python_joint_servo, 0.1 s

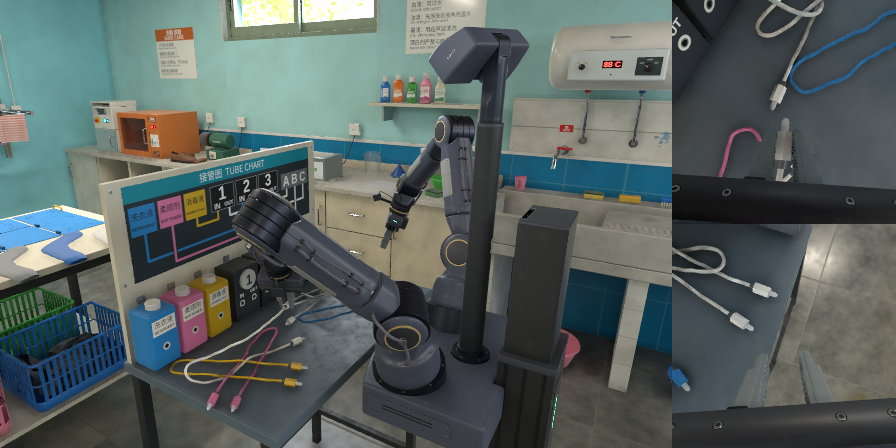R joints 2 16 -40 105 20 41 -78, 419 -425 117, 32 13 -94, 39 -92 0, 30. L joints 29 37 50 113 -44 40 -22, 447 88 100, 16 -38 -91, -92 -40 1, 15. Torso joints 515. Base. Camera -293 976 691, 52 -80 -31, -84 -54 -1
right.servo_j([0.037, 0.279, -0.697, 1.840, 0.352, 0.724, -1.360])
right.gripper.move(0.030)
left.servo_j([0.514, 0.638, 0.869, 1.972, -0.776, 0.692, -0.377])
left.gripper.move(0.015)
torso.move(0.515)
base.move(0.000, 0.000, 0.000)

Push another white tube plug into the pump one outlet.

right.servo_j([0.038, 0.279, -0.696, 1.839, 0.353, 0.725, -1.361])
left.servo_j([0.268, 0.608, 0.645, 1.935, -0.877, 0.598, 0.072])
left.gripper.move(0.000)
